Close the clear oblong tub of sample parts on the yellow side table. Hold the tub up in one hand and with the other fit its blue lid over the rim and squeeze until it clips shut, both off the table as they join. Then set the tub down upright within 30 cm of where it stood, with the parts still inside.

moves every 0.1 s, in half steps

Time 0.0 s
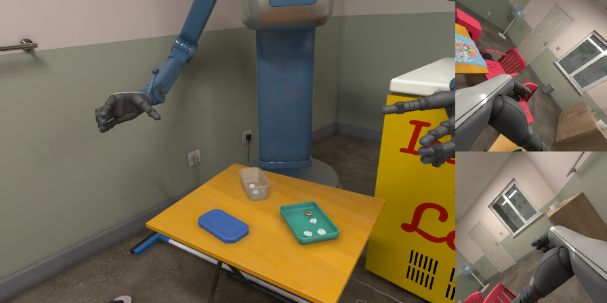C522 R412570507538518409411481459136t521485675i530648677m506649678r482650673l460647646e439538677 L594564433402521495491483598136t521515675i530352677m506351678r482350673l460353646e702498548

R500498502 L500498502
hold
Re515512495
Re525518494
Re525518494
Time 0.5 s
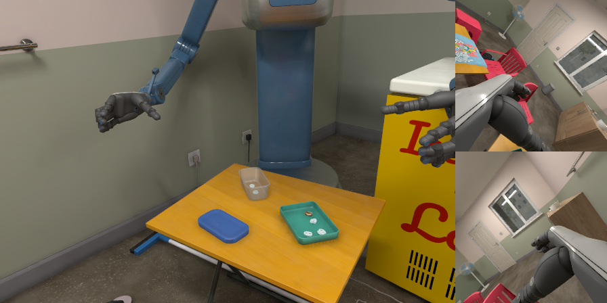C522 R412570507538518409411481459136t521485675i530648677m506649678r482650673l460647646e442539677 L594564433402521495491483598136t521515675i530352677m506351678r482350673l460353646e702498548

Re521514495
Re519514495
Re517514495
Re517512493
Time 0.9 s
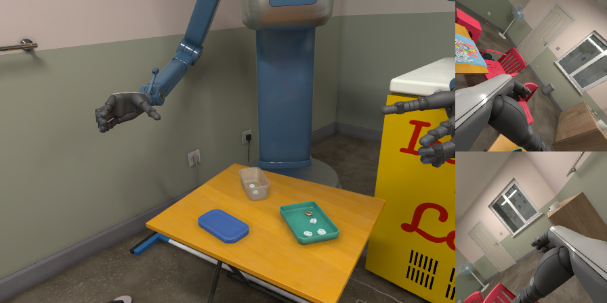C522 R412570507538518409411481459136t521485675i530648677m506649678r482650673l460647646e446542676 L594564433402521495491483598136t521515675i530352677m506351678r482350673l460353646e702498548

Rt500501500i500499500m500499500r500499500l500499500 Lt500499500i500501500m500501500r500501500l500501500
R507500503502500500500t500504501i500496501m500496500r500496500l500497502e514508498 L496496501t500496501i500504501m500504500r500505500l500503502
R515504504506500499500t500504501i500495501m500495500r500495500 L490494500500502502500t500493501i500507501m500508500r500508500l500505503
R527508506510500498500t500504501i500497501m501500500r500496500 L480490499501502504500t500492501i500509501m500510500r500510500l500507504
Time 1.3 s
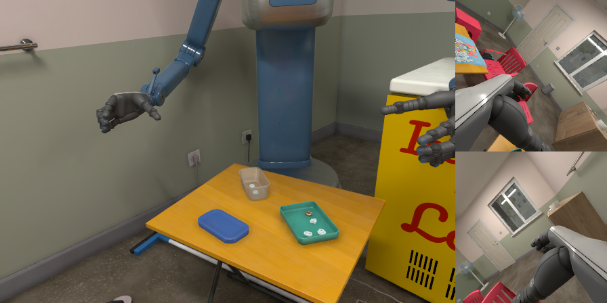C522 R414571507538520410411483459136t521488676i530645678m506646678r482646673l460645647e449543677 L593563433402521495492483598135t521511676i530356678m506355678r482355673l460356647e702498548

R539512506516500499500t500502501m500498500l500498501 L473486496499502506500t500493500i500505500m500511500r500505500
R552518508520500499500m500498500 L463486496499504508500t500495500i500504500m500505500r500505500
R560522509524502498500i500499500 L456484493502506510500t500495500i500504500m500504500r500505500l500503502
R569526511526502498500 L448480492502506512500t500494501i500503500r500504500
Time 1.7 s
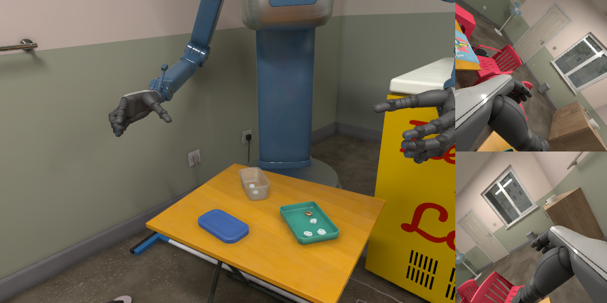C522 R423576509538531413410490458133t521489677i530643678m506644678r482644673l460643648e456545679 L585560431401515498496482598118t522503676i530364678m506364678r482363673l460362651e697499544

R575528510528500498500 L444478491502506512500t500499500i500499500m500501500r500501500l500499500
R579530512528500498500 L436474490500506514500t500499500i500499500r500501500l501500500
R581532511528502498500e554518497 L431472487500506514500t500501500i500501500l500501500
R583534511526502500500e554518493 L427474489503506516500
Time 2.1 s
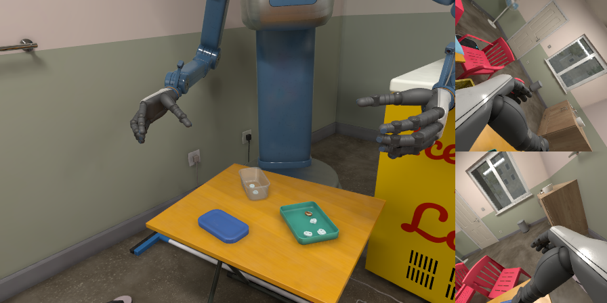C522 R440583511537547420409501458132t521490677i530643678m506644678r482644673l460643648e469549680 L572555429400505504502481598115t522501677i530364678m506366678r482365673l461366652e689501538

R581532509524502500500e549516492 L427472489503508516500
R583534511522502500500e529510493 L427474489501508516500
R581534513520502501500e505502495 L429472487500506514500l499495498
R581536513518504501500e493500495 L427472487502506514500
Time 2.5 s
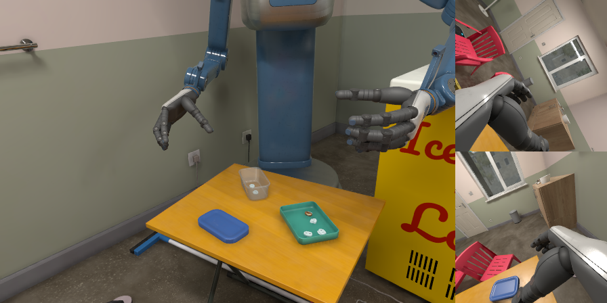C522 R457591513535560428408508462132t521490677i530643678m506643678r482644673l460643648e478551680 L557550427401494510511480597115t522501677i530366678m506366678r482365673l461368653e678504532

R583538515516504501500e489502494 L425470488503506516500
R584540517514504502500e489504492 L423472488501506516500
R584542517513506504500e488504488 L423474490501506516500
R586542517511506504500e487504484 L425470488503508516500
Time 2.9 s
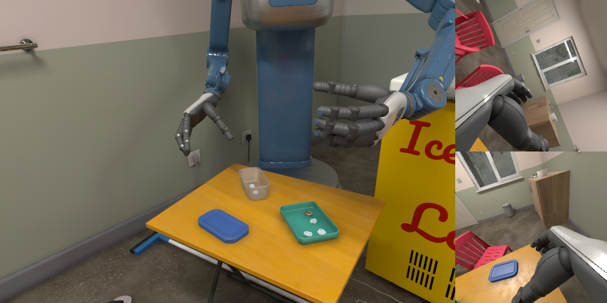C522 R474600516530569433406509468132t521490677i530643678m506643678r482644673l460643648e479551679 L541543425403482515518481596115t522501677i530366678m506366678r482365673l461366652e664507526

R586544517509506505500e484508478 L425472490503508516500
R586544519507506505500e479510473 L425472488503506516500
R584544519505508507500e477512467 L427474489502506514500
R582542519503508508500e481514460 L434474490502506514500
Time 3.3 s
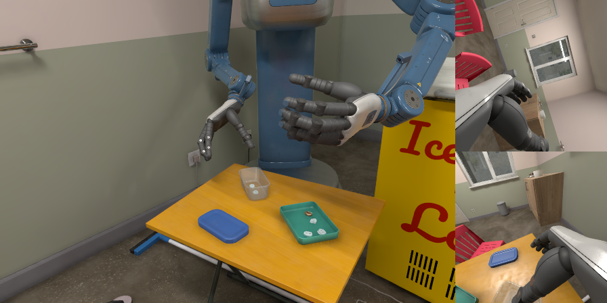C522 R491610520521573435403506475132t521490677i530643678m506643678r482644673l460643648e477553675 L526538422407471521527482595115t522501677i530366678m506366678r482365673l461366652e648508521

R576540518501506508500e487516458 L442478493502504512500
R565534516501504506500e489516459 L452482493502502510500
R555528511501504504500e492514461 L463484494501502508500
R540522508502502502500e499512470 L473488498501502506500
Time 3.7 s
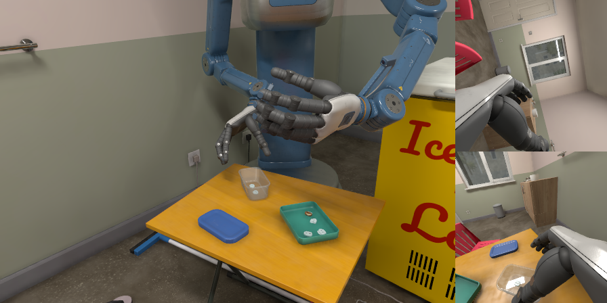C522 R505617523513574434402500480132t521490677i530643678m506643678r482644673l460643648e476556668 L516534421410463523531483594115t522501677i530366678m506366678r482365673l461366652e635509518

R525516506502500502500e509508482 L482492501501502504500
R513506504e509504492 L492494501
R507502503e503502495
Re499502494
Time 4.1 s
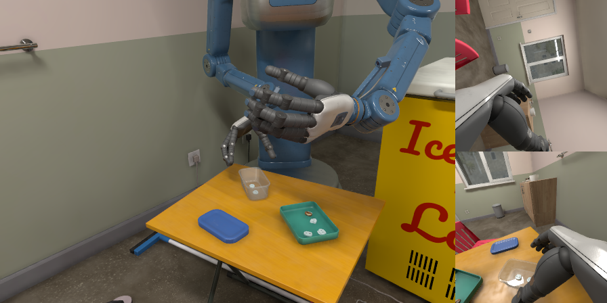C522 R508619523512575435402500481132t521490677i530643678m506643678r482644673l460643648e478557666 L513533420411462524532483593115t522501677i530366678m506366678r482365673l461366652e631509518

hold
hold
hold
hold
R500496502500502500500 L501494504
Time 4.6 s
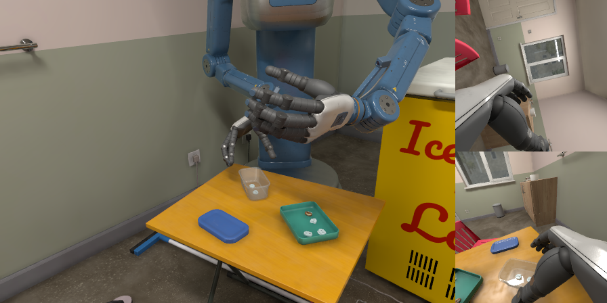C522 R508619523513575435402500481132t521490677i530643678m506643678r482644673l460643648e478557666 L513533420411462524532483593115t522501677i530366678m506366678r482365673l461366652e631509518

hold
R500498502500500500500 L503496504
hold
hold
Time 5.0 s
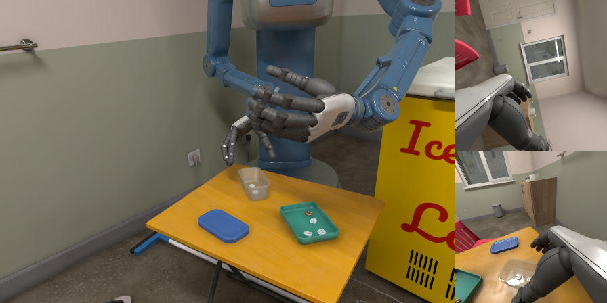C522 R508619523513575435402500481132t521490677i530643678m506643678r482644673l460643648e478557666 L513532421411462524532483593115t522501677i530366678m506366678r482365673l461366652e632509518

R500498502 Lr500513501l496498499
Lr498513501l496508503
Lr495511501l497512504
Lr496509501l498512504
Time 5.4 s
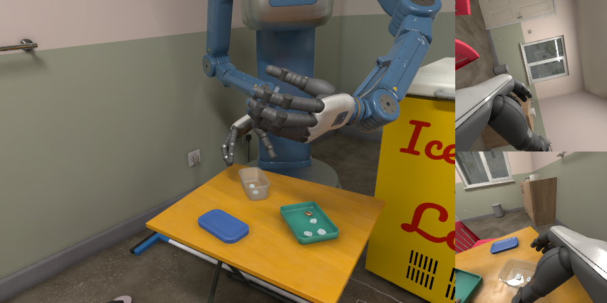C522 R508619523513575435402500481132t521490677i530643678m506643678r482644673l460643648e478557666 L513532421411462524532483593115t522501677i530366678m506366678r479379674l458380657e632509518

Lr497509501l498512503
Lr499509501l499512502
Lr500509501l499512502
Lr501509500l499510501
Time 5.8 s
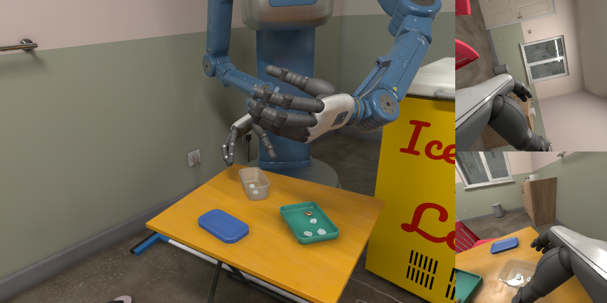C522 R508619523513575435402500481132t521490677i530643678m506643678r482644673l460643648e478557666 L513533421411462524532483593114t522501677i530366678m506366678r477390675l456394660e632509518

Lr502509500l499509501
Lr502509500l498505500
Lr501509500l498504500
Lr501509499l496498500
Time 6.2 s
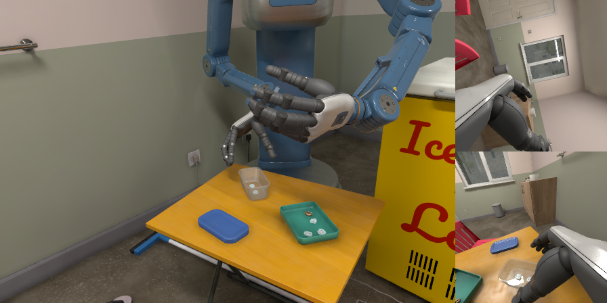C522 R508619523513575435402500481132t521490677i530643678m506643678r482644673l460643648e478557666 L513532421411462524532483593114t522501677i530366678m506366678r479402675l456405661e632509518

Rt500501500i500499500m500498500r500498500l500503498 Lr501509499l497496500
R498504500t500504500i500496500m500495500r500495500l500501500 Lr501509499l498496500
R496514499i500496500m500495500 Lr501509499l499498500
R495526495t500504500i500496500m500495500r500495500 Lr501509498
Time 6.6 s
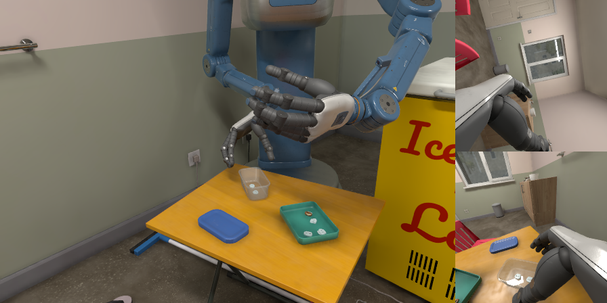C522 R507621523513575435402500481124t522494677i530639678m506639678r482640673l460644648e478557666 L513532421411462524532483593114t522501677i530366678m506366678r481414673l452400660e632509518

R494536491t500504500i500496500m500495500r500495500 Lr502509498
R496544488t500504500i500496500m500495500r500495500e502508475 Lr502509498
R498548488t500503500i500497500m500495500r500495500l500499500e503510471 Lr501508498
R500546488t500503500i500497500m500495500r500495500e506510473
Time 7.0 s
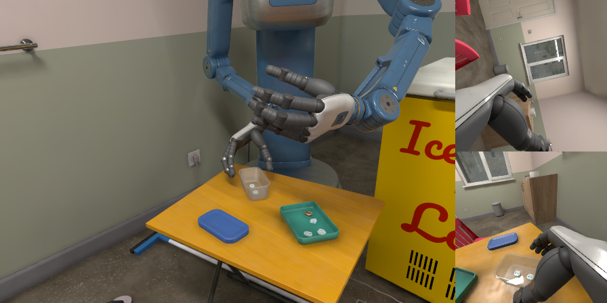C522 R507631520513575435402500481114t522498677i530634678m506633678r482633673l460643648e478558662 L513533421411462524532483593114t522501677i530366678m506366678r483425671l452399660e632509518

R503540491t500503500i500497500m500495500r500495500l500501500e510510476
R503530493t500503500i500497500m500495500r500495500l500501500
R503518495t500503500i500497500m500495500r500495500
R502510498t500503500i500497500m500495500r500495500
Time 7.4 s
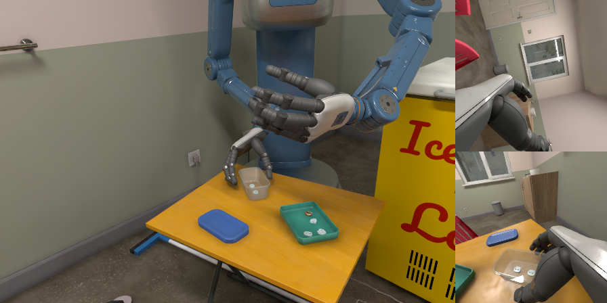C522 R507637519513575435402500481105t522502677i530630678m506626678r482627673l460644648e480560659 L513532421411462524532483593114t522501677i530366678m506366678r482426670l452399660e632509518

R500506500t500503500i500497500m500495500r500495500l500497501
Rt500503500i500497500m500495500r500495500l500496502
Rt499503500i500496500m500495500r500495500l500498501
Rm500495500r500495500l500502499
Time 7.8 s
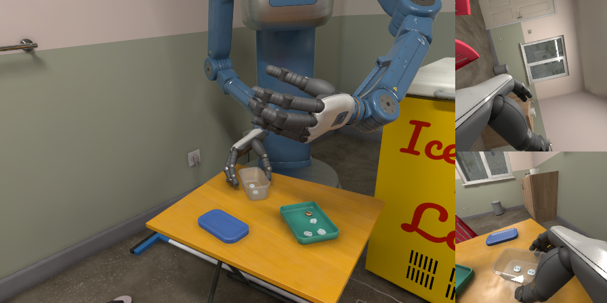C522 R507638519513575435402500481096t521506677i529626678m506620678r483621673l460640649e480560659 L513532421411462524532483593114t522501677i530366678m506366678r482426670l452399660e632509518

Rt500503500i500496500m500495500r500495500l501500500
Ri500496500m500495500r500495500
Rt500503500m500495500r500495500l500501500
Rt500503500i500496500m500495500r500495500l500499501
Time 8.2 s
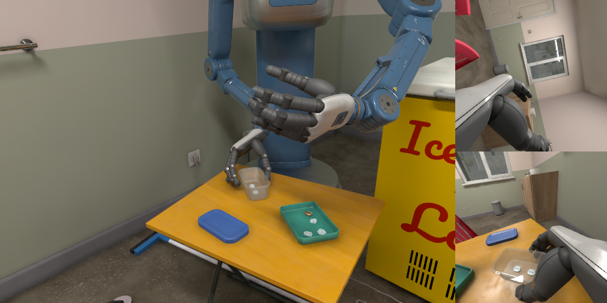C522 R507638519513575435402500481088t521509677i529622678m506614678r483614673l461642649e480560659 L513532421411462524532483593114t522501677i530366678m506366678r482426670l452399660e632509518

Rt500503500i500496500m500495500r500495500l500497501
Rt500503500i500496500m500495500r500495500l500496502
Rt500503500i500496500m500495500r500495500l499500500
Rt500503500i500495500m500495500r500495500l500502499
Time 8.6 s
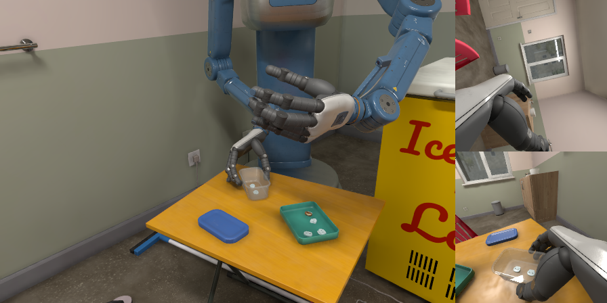C522 R507638519513575435402500481080t521512677i529617678m506608678r483609673l460639650e480560659 L513532421411462524532483593114t522501677i530366678m506366678r482426670l452399660e632509518

Rt500503500m500495500r500495500l500499501
Rt500504500i500495500m499500500r500495500l500497501
Rt500499500i500495500r500495500l500495502
Ri500495500r499500500l500500501
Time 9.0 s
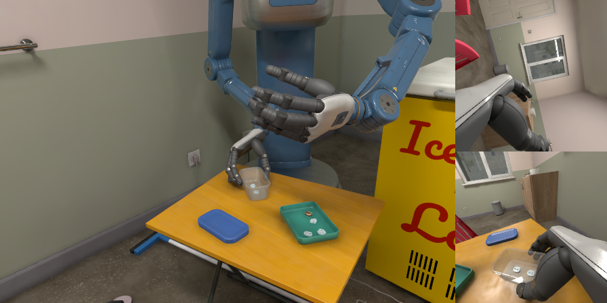C522 R507638519513575435402500481075t522512677i529610678m505607678r482604673l461634652e480560659 L513532421411462524532483593114t522501677i530366678m506366678r482426670l452399660e632509518

Ri500494500l500500501
Ri501494500r500501500l500499501
Ri501499500l500497501
Rt500510499i500496499m501497499r500499500l500495502
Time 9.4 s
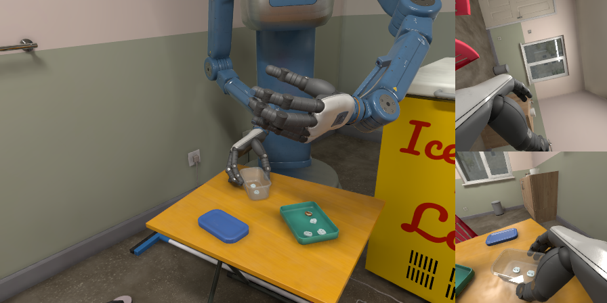C522 R507638519513575435402500481075t521511677i530607678m505607678r482605673l461631654e480560659 L513533421411462524532483593114t522501677i530366678m506366678r482426670l452399660e632509518

Rt501522498i499491498m501494498r500497499l500492502
Rt502530497i499486497m500492498r500496499l500492501
Rt502526497i499485497r500496499l500492500
Rt501528497i500482497m500490498l499493498
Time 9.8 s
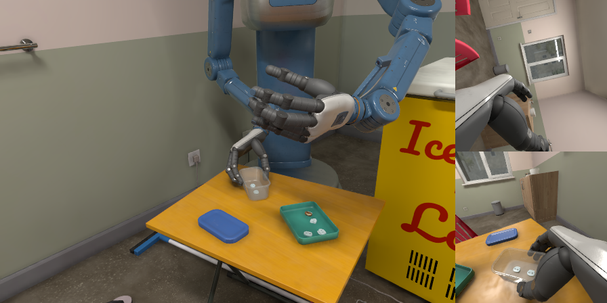C522 R507638519513575435402500481069t522516676i529607678m505606677r482604672l462618657e480560659 L513532421411462524532483593114t522501677i530366678m506366678r482426670l452399660e632509518

Rl499492498
Rl500491499
Rl500491500
Rl500490500
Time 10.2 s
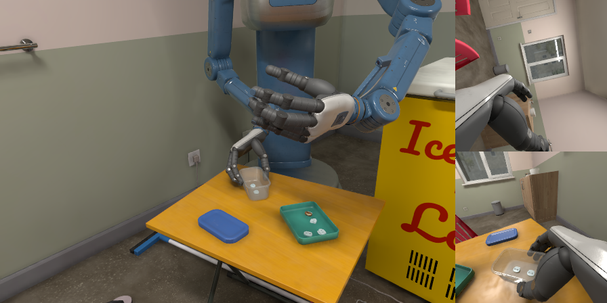C522 R507638519513575435402500481069t522516677i530606678m505605678r482604672l461606655e480560659 L513532421411462524532483593114t522501677i530366678m506366678r482426670l452399660e632509518

R500494502
R500488502 L501498504
R500476498e485500494 L501498506498500502500
R497462492500496500500e468498487 L503500508
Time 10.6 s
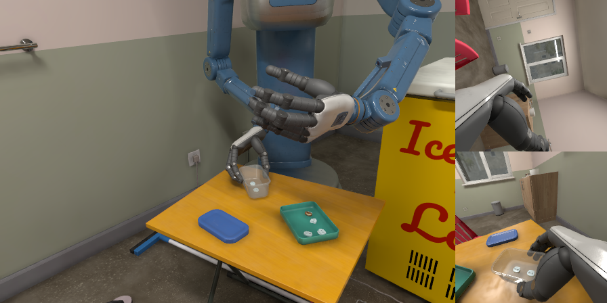C522 R507636519513575435402500481069t522516677i530606678m505605678r482604672l461601655e479560659 L513533421411462524532484593114t522501677i530366678m506366678r482426670l452399660e632509518

R495444483500492500500e462496488 L503502508499500504500
R490430475500488500500e458494489 L505504507
R486416464500484500500e448494482 L504504510499500504500
R483410454498478500500e432492470 L508504511499498506500
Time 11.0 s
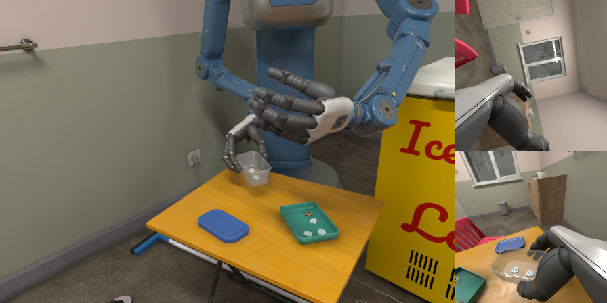C522 R505620512519575437404500472067t522516677i530605678m505604678r482602672l461601655e470558657 L514534422412459524533486593114t522501677i530366678m506366678r482426670l452399660e631511519

R481406444498474500500e423490460 L506506513499500506500
R478406441498472500500e417486449 L506508513499500506500
R478404439498472500500e414480441 L506506513497500509500
R476406439498472500500e410474433 L509510517498500511500
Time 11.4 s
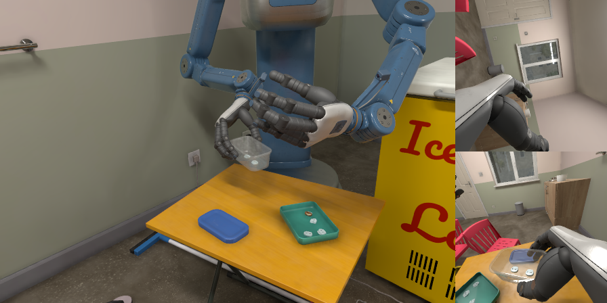C522 R501601500530575441411500454067t522516677i530605678m505604678r482602672l461601655e453555648 L516536425414455525533489594114t522501677i530366678m506366678r482426670l452399660e630514521

R476406439500472500500e409470427 L509510517498500511500
R476406439500472500500e411464423 L509512519498500511500
R478404437498472500500e410458419 L511512520498498511500
R478406437498472500500e411450415 L513512520498498511500
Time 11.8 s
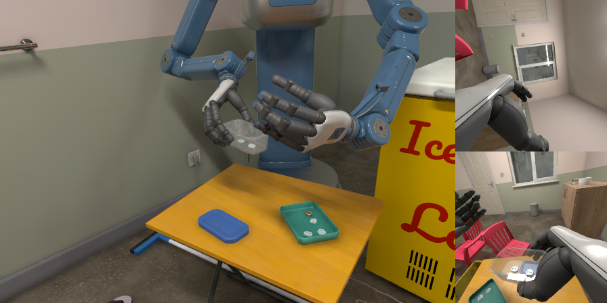C522 R496582487541575448422499437067t522516677i530605678m505604678r482602672l461601655e434548633 L518538428417449525533492594114t522501677i530366678m506366678r482426670l452399660e627518524

R477408435498472500500e415442412 L511512520498500511500
R475408433500472500500 L509510519498502511500
R473408431500472500500 L509508517498500511500
R472410429500472500500 L508508515498500511500
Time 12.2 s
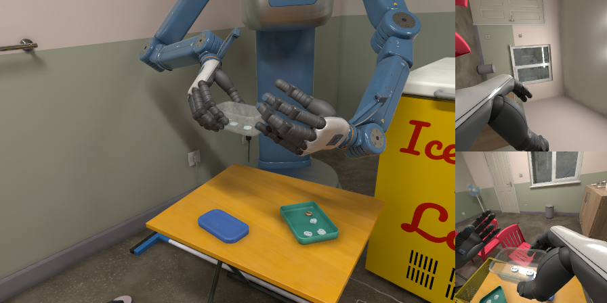C522 R492563473551575458437499423067t522516677i530605678m505604678r482602672l461601655e417536616 L519541431421444526533496594114t522501677i530366678m506366678r482426670l452399660e623521526

R474410429498472500500r501497500e438422417 L508508515499500508500
R474408429498474500500e445420420 L506506513499500508500
R472410429498474500500 L508504513499500506500
R475414433498474500500 L508502513499500506500
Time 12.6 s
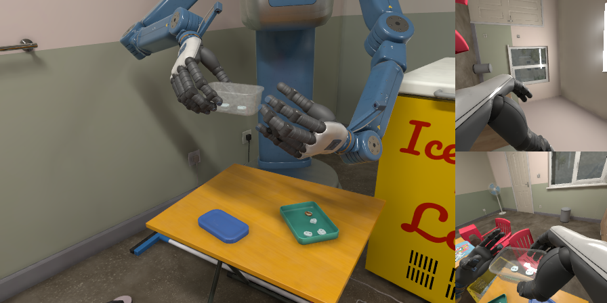C522 R487546459558575469453499411067t522516677i530605678m506604678r482602672l461601655e405519601 L521543433424441526534498594114t522501677i530366678m506366678r482426670l452399660e620523528

R478420439498478500500 L508502511499500504500
R482432448500482500500 L504502510499500504500
R485448460500486500500 L503500508
R490464473498490500500 L503498508498500502500
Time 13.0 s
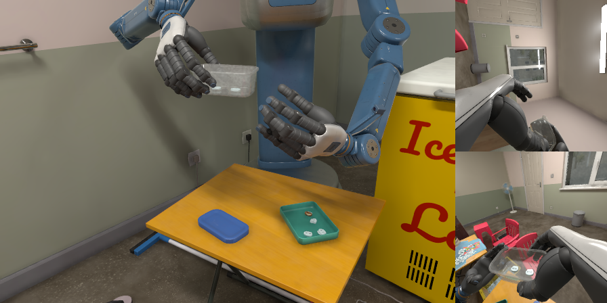C522 R483533450561576477466499406067t522516677i530605678m506604678r482602672l461601655e401508590 L521544434425439526534500594114t522501677i530366678m506366678r482426670l452399660e617524529

R495478485
hold
hold
R502498502
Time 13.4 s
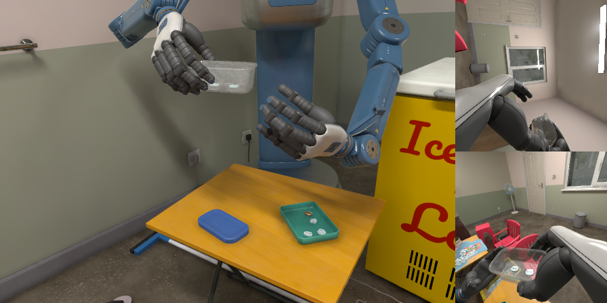C522 R483532448562575477467498406067t522516677i530605678m506604678r482602672l461601655e401507588 L521544434426439527534500594114t522501677i530366678m506366678r482426670l452399660e617524529

hold
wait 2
L503494506
R505498503
hold
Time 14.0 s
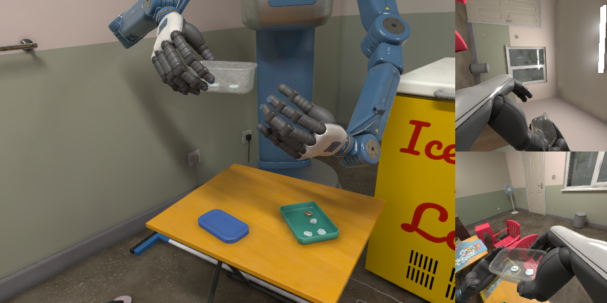C522 R483532448562575477466498406067t522516677i530605678m506604678r482602672l461601655e401507588 L521544434426439527534500594114t522501677i530366678m506366678r482426670l452399660e617524529

hold
R500496502
R502496502
R508496499
R518498497
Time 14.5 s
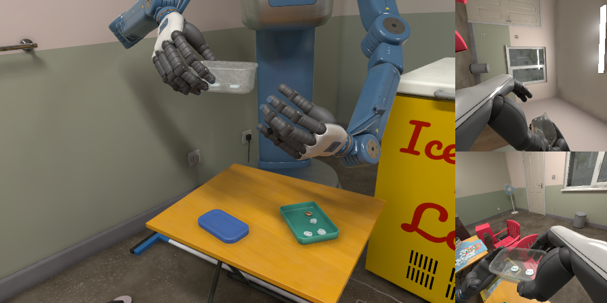C522 R483532448562575477466498406067t522516677i530605678m506604678r482602672l461601655e401507588 L521544434426439527534500594114t522501677i530366678m506366678r482426670l452399660e617524529

R533502491
R546504486498502498500
R562504480
R569506477496502499500
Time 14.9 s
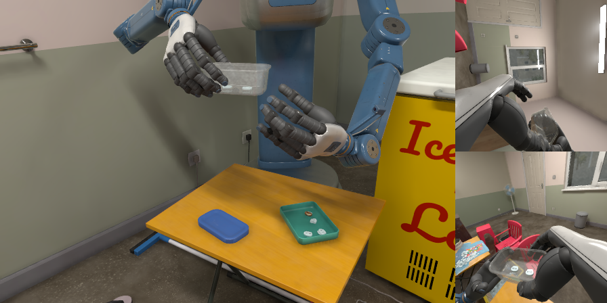C522 R492533445562574476466498406067t522516677i530605678m506604678r482602672l461601655e407513582 L522544434426439527534500594114t522501677i530366678m506366678r482426670l452399660e617524529

R573506474496502499500e554536455
R571510476496504499500e554532459
R560510482e549530466
R549512488e543526475
